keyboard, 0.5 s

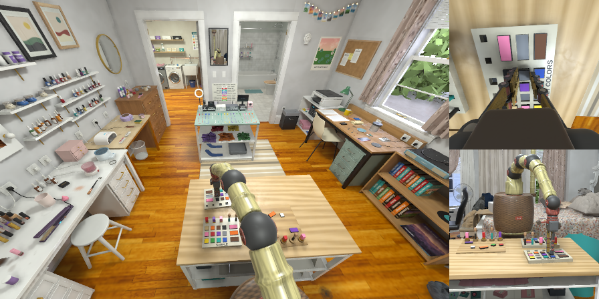R -60 1040 750, 1 100 -1, -13 1 99, 27. Base. Camera 1091, 0 62 79, 100 0 0

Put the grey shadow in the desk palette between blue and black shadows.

> d1 f12 x9
